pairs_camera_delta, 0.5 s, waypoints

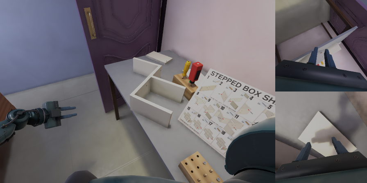R 669 179 587, 0 76 66, 99 7 -9, 70. L -321 100 640, 56 -1 83, -22 -97 14, 23. Base. Head -22 42. Camera 577, 0 -74 -67

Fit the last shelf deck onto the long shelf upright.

R: position x=+0 y=+22 z=+20 rotation rx=+0.1 ry=+0.1 rz=-0.1 | L: position x=+0 y=+0 z=+0 rotation rx=+0.1 ry=+0.6 rz=+0.0 | base forward=+1 left=+1 turn_left=+0.1
